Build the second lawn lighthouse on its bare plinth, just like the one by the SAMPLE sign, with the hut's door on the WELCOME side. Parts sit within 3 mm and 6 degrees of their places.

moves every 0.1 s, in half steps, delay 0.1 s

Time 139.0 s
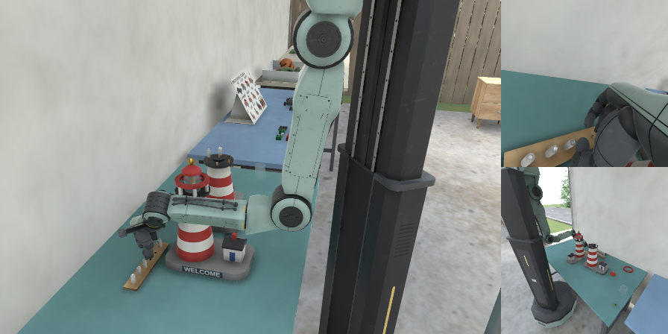C525 R419689500498600505448495585013t522534629i523578631m508553589r487548580e525625466

hold
hold
hold
R500522500498500501500
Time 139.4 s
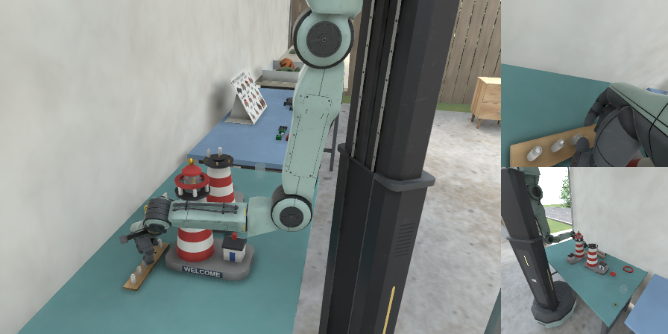C525 R419692500498600505447494585013t522534629i523578631m508553589r487548580e525625466

R500542500t500501500i500498500
R501534502t500505500i501495500
R501514502i501495500
R500504500i501495500
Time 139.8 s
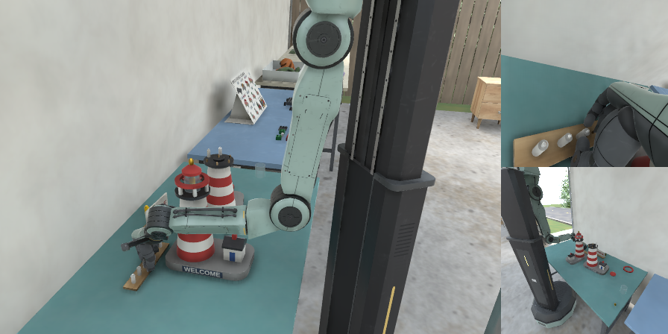C525 R419698500497600504447495585008t522537629i524575631m508553589r487548580e524625466

R500500500i500495500
Rt500501500i500495500
Rt500502500i500495500
Rt500503500i501495500
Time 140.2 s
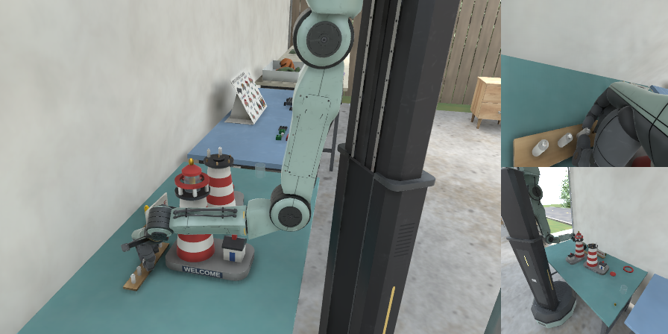C525 R419698500497600504447495585003t522539629i524569631m508553589r487548580e524625466

Rt500500499i500499499
Rt500502499i500498498m500500498r500500498
Rt501503498i501497497m500499496r500500496
Rt501504499i501496499
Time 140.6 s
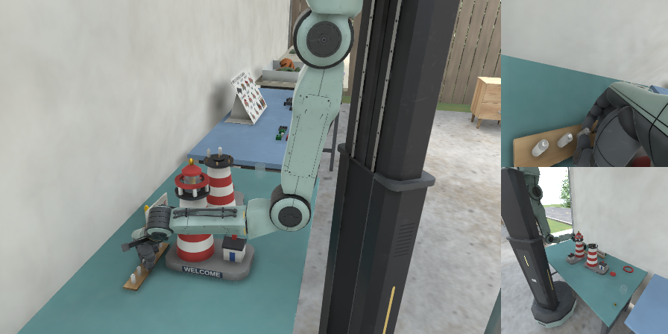C525 R419698500497600504447495585001t522540628i525567630m508553588r487548579e524625466

Rm500500496r500500496
Rm500500496r500500497
Rm500500496r500500497
Rm500500496r500501497
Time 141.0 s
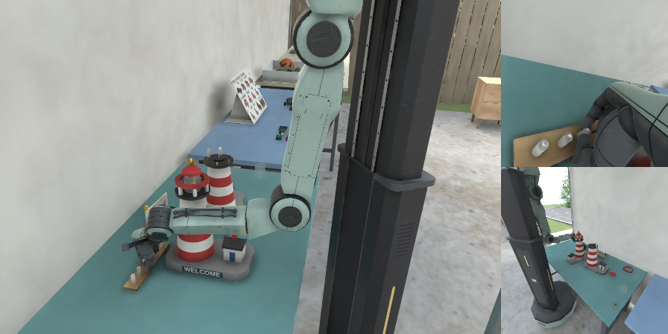C525 R419698500497600504447495585000t522540629i525567631m508552583r487548574e524625466

hold
Rm500501497r500501498
R500492500
R500480500r500501498
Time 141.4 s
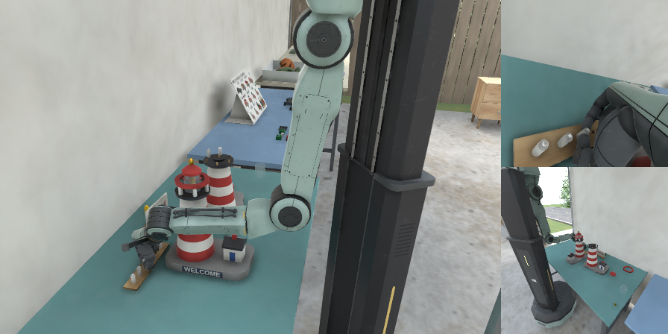C525 R419698500497600504447495585000t522540629i525567631m508553579r487549571e524625466

R500466503
R499454511499502498500
R496436527499506498500
R493418542500508500500
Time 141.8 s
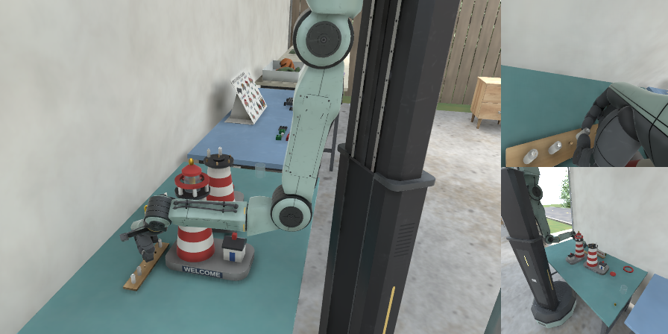C525 R419690502497600504448495586001t522540629i525567631m508553578r487550569e525625466

R494412555500510500500
R495414559500510500500
R499416561500510500500
R506418563502510499500
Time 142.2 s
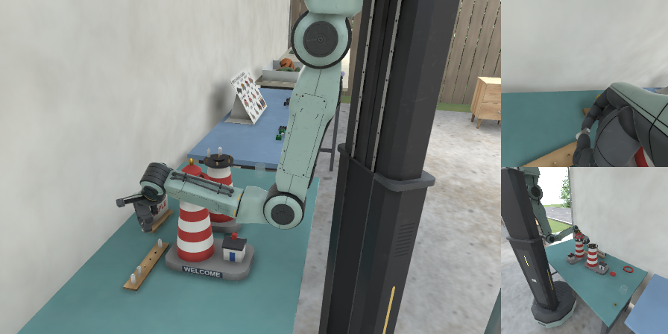C525 R418670514497600504455495589001t522540629i525567631m508553578r487550569e521625468

R517420567502508499500
R526426569502506499500
R538432567500504500500
R549436566500504500500
